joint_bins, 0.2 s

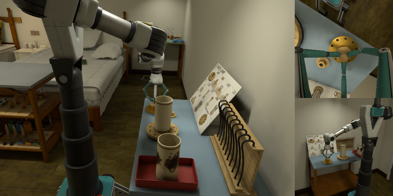R joints 67 -18 -115 75 72 -69 14, 379 288 38, 0 0 -100, 4 100 0, 21, tips 0 -17 168, 14 8 168, -15 9 168. Torso joints 488. Base. Camera 338 -847 601, 0 91 -42, 100 2 2

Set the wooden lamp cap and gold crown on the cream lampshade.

128 128 128 128 128 128 128 8 128 133 126 123 125 125 133 125 125 128 128 128 128
